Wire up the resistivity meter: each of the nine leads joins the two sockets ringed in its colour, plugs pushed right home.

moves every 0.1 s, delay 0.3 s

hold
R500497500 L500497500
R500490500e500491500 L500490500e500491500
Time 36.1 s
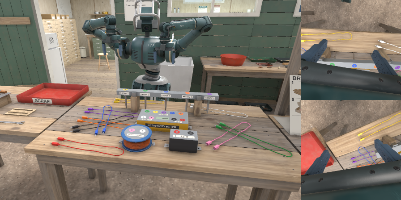C524 R436562577499600500595500469110e385520631 L521572561499600499595500469110e590514593

R500482500e500482500 L500482500e500482500
R500478500e500478500 L500479500e500478500
R500481500e500479500 L500481500e500479500
R500487500e499485500 L500487500e500485499
hold
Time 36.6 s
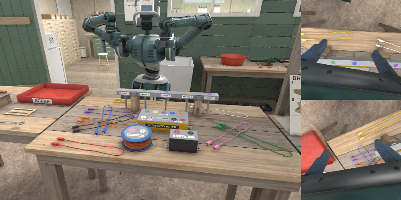C524 R435555577500600499595500469110e385514631 L521565561499600499595500469110e590508593

R500500500
hold
hold
hold
L500500499
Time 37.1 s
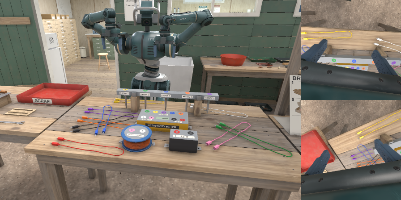C524 R435552577500600500595500469110e385510631 L521562561499600499595500469110e590504593

L501500496498500501500
L502500490496499502500e504500505
L504500485493498504500e506499508
L506500479491498505500e509500510
L508499474488499506500e511502511
L510498470486499506500e513503513
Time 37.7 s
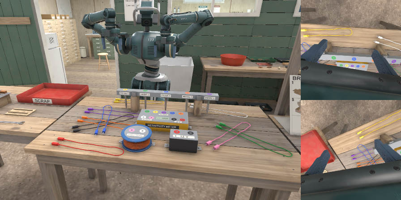C524 R435552577500600499595500469110e385510631 L522562557496600493595502470110e591504594

L513496467484499507500e514504515
L515494463481500507500e516506517
L518491461479501507500e517508518
L519489461478502507500e518510519
L520487462477504507500e519512519
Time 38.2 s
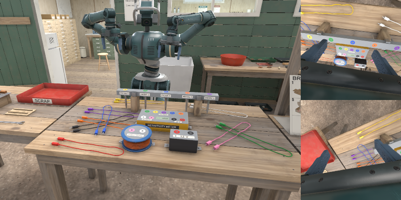C524 R435552577500600499595500469110e385510631 L529560540485593467595505470110e598506602

L521486465476505506500e519514519
L520485469475506505500e519517518
L517485474474508505500e518520517
L512485479474510504500e517521516
L507485485474512502500e515523512
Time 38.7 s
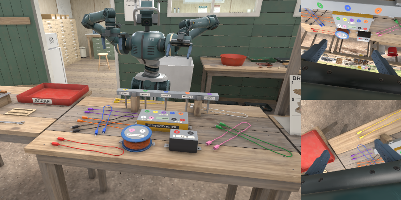C524 R436552577500600499595500469110e385510631 L539553521471568433592502461110e608513611

L502484490473514501500e514524511
L497483496471516500500e513525509
L492480502469518498500e512526507
L488476508465520494500
L487475514463520491500
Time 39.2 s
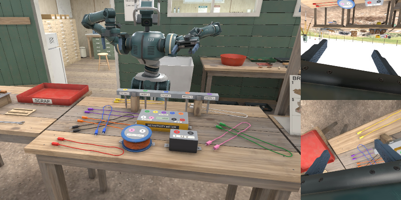C524 R435552577500600500595500469110e385510631 L542545514450529418581480444110e616526618

L487476520462519488500e506519503
L487480524462518486500e505517502
L488487526464518485500e503514499
L491495526467516484500e502512499
L493501526470515485500e502510500
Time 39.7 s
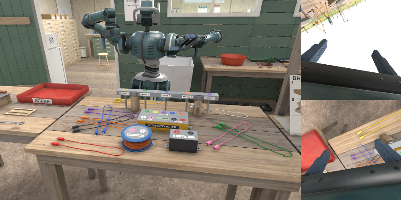C524 R435552577500600499595500469110e385510631 L535533523424490436551429451110e620537620

L494506525474514486500e502509500
L496510523477512486500e501509499
L498511519480511488500e501506499
L499512516484509490500e500505498
L499512513487508491500e501504500
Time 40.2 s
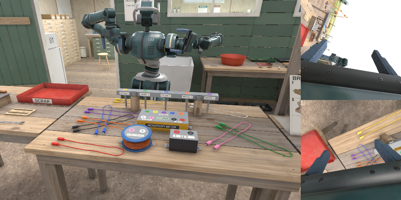C524 R435551577500600499595500469110e385510631 L532534536407488467517402488110e621543620

L500509510491506493500e500503499
L501507507494504495500
L501504504497502498500
L500501501
hold
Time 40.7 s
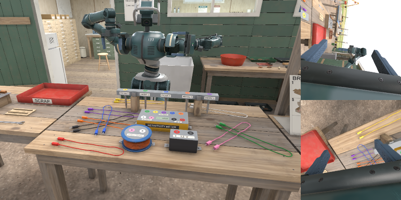C524 R435552577500600500595500469110e385510631 L532540543402497481502400509110e621544619

hold
hold
L499503500499501496460
L498509499499502490460
L497517499498502481460
L497524498497503473460
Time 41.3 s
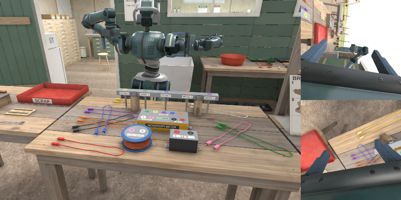C524 R435552577499600499595500469110e385510631 L531540543402497482501400510110e621544619

L498528498496504468460
L499530497496505466460
L500530496496504465460
L502530495496503465462e483539451
L503529494495503465500e474534448
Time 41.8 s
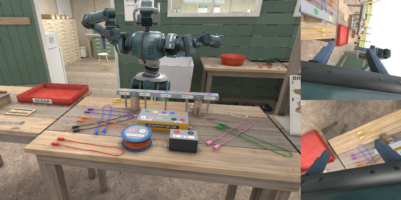C524 R435552577499600499595500469110e385510631 L530551542409539487459410516069e619547610

L503528494495504465500
L503527495496504465500
L504525495496503466500
L504522496496503469500e474496471
L504517496497503474500e481487480
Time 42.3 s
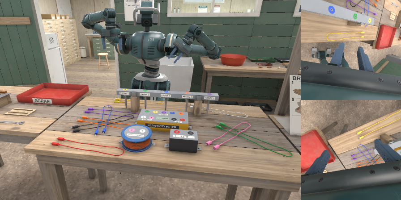C524 R435552576499600499595500469110e385510631 L531566540449585487416453526027e606562584

L503511498498502481500e486488486
L502507499499501489500e493493493
L501504499499501495500
hold
hold
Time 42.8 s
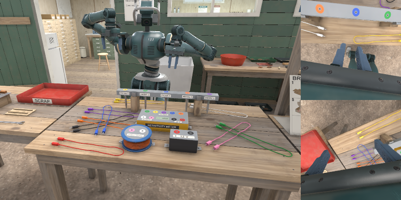C524 R435552577499600500595500469110e385510631 L532576538492598484405498531027e596558574

hold
R502507497500500500460
R505514494500502500460
R507519493500513500460
R507520492500526500500
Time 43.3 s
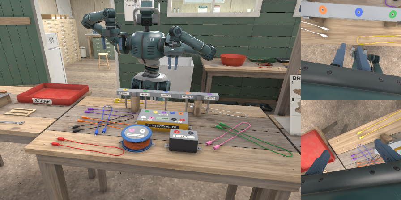C524 R436552576500600499595500469110e385510631 L532576537494598483405500532027e596558574

R506518493500534500500e507496496
R505516494500537500460e508494497
R505514495500539500460e508494498
R505513495501540500460e508494497
R504512495500539500460e508494497
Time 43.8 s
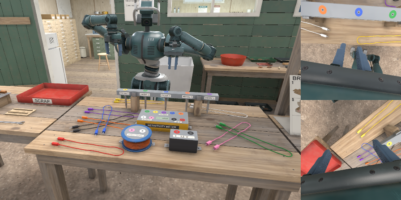C524 R439562572499600500575500434093e388510627 L532576537494598483405500532027e596558574

R504511495500539500462e508494498
R504511496500539500500e509494498
R504511496500539500500e509493498
R504511496500540500500e509493498
R503511496500540500500e510493498
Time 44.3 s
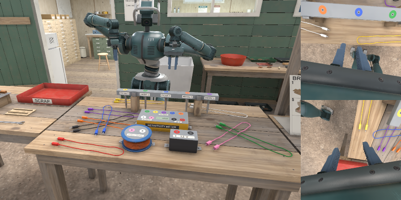C524 R441568570499600500512501401048e392507626 L532576538494598483405500532027e596558574

R503510496500539500500e511493498
R504509496500539500500e512493498
R504510496501539500500e512493497
R503510496501539500500
R503510496500540501500
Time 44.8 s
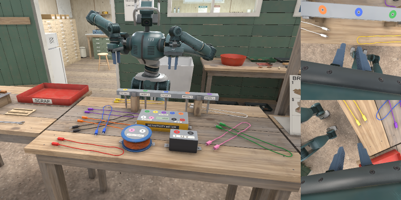C524 R443574567500600500442500418033e398503625 L532576537494598483405500532027e596558574

R503510496500540501500e506501495
R504511496500539500500e502505493
R504511495500539500500e502505493
R504511496500540500500e504503493
R504511496500540500500e503505493
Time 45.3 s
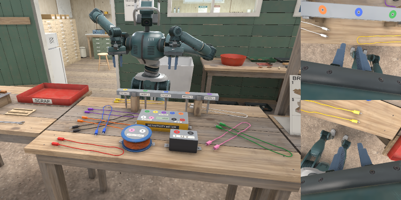C524 R445580565500600501402500478033e402502622 L533576538494598483405500532027e596558574

R503511496501539500500e500508492
R503511495501539500500e503506492
R504513495500539501500e504505492
R504513495499539502500e506504492
R504514494497539504500e509504491
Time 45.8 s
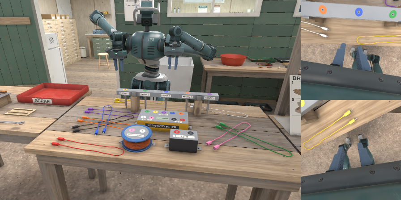C524 R447586563501600501413501549033e404505618 L532576537494598483405500532027e596558574

R503516493496538508500e515504488
R503520492495534513500e526505483
R502524490495527519500e537509477
R502530487495516526500e549518470
R502535485494506533500e556532466 L500500500
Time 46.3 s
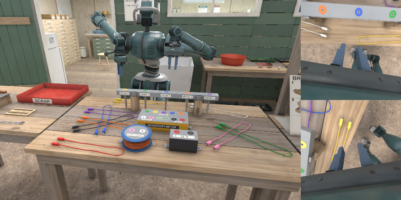C524 R449594560492600497466500594033e411507612 L532576538494598483405500532027e596558574

R502537484494501536500e557547467
R502536484495499536500e554560471
R501534486496499531500e544562479
R500531490496499524500e527561486
R498524494497499515500e509549492
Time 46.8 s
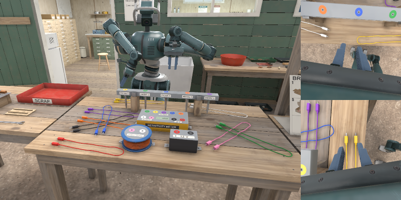C524 R450611552441580492486500599033e439527596 L532576538494598483405500532027e596558574

R497517498499500507500e499532496
R497508499500500502500
hold
R500501500
hold
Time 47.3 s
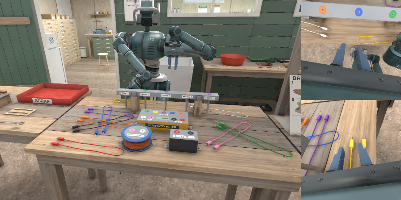C524 R450624548419557488486500599033e445549592 L532576538494598483405500532027e596558574

R499501500500500500497
R495503499
R490507498e491506499
R485510497e486511498
R483512497e482515498
R484512497e485513499
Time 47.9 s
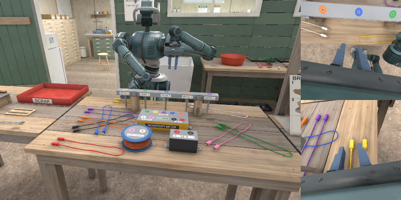C524 R448626548419557488485500599030e444550591 L532576538494598483405500532027e596558574

R488510498e488512500
R493509499e492511500
R496509500e495512500
R498509500e497512500
R499506499e497508501
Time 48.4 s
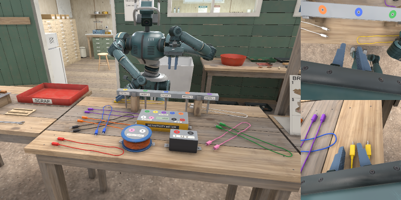C524 R441631546419557488486500599030e437556591 L532576538494598483405500532027e596558574

R499504500
hold
hold
R500501500500500500470
hold
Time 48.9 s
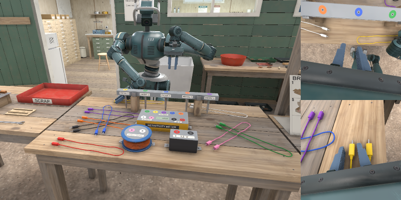C524 R440634546419557488485500599030e435560591 L532576538494598483405500532027e596558574

hold
hold
hold
hold
hold
hold
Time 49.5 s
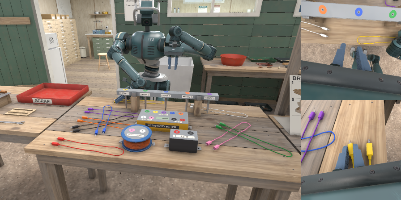C524 R440634546419557488485501599012e436560591 L532576538494598483405500532027e596558574

R500493503e494497500
R501484505501500498500e489491499
R504472507501502490500
R507463510502504481500
R510457510503506472500
R512458507504507467500
R513460502503507464500
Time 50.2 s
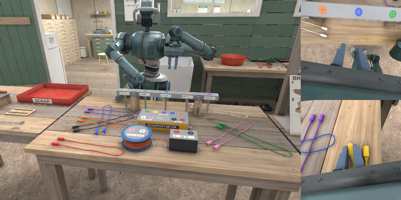C524 R441626549425565490487501599012e426551592 L532576537494598483405500532027e596558574

R514462497501507464500
R515464490500507463500
R515465483500506463500
R515468476499506464500
R516470470498507464500
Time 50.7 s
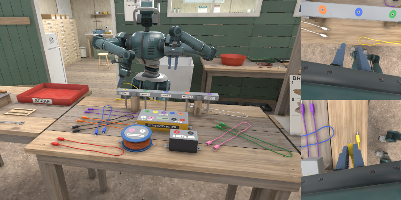C524 R448604550477597499499501600012e402542600 L532576538494598483405500532027e596558574

R516474463497507465500
R515480457496506468500
R513497460496505475500
R510513469497504483500
R505519483499502492500
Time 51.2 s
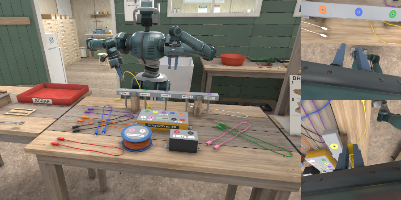C524 R456588535541591496511500599012e397551602 L532576538494598483405500532027e596558574

R502516494
R501509499499500500500
hold
hold
hold
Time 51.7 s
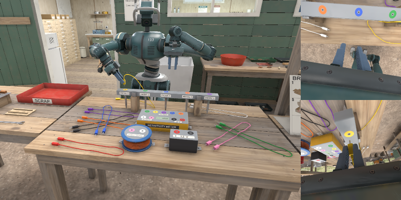C524 R460594524560580491515500599012e401558599 L532576538494598483405500532027e596558574

hold
hold
hold
hold
R501503500
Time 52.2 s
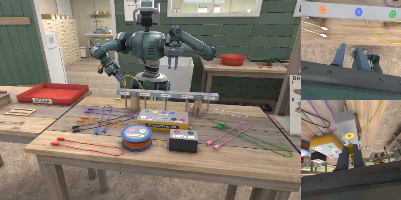C524 R460594524560580491515500599012e401558600 L532576538494598483405500532027e596558574

R502505501
R502506501
R501505500
R501506500
R501506500
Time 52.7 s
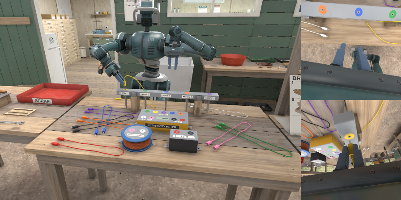C524 R460595524560580491515500599012e401559600 L532576538494598483405500532027e596558574

R500506500
R500506500
R500506500
R500508500
R501508500
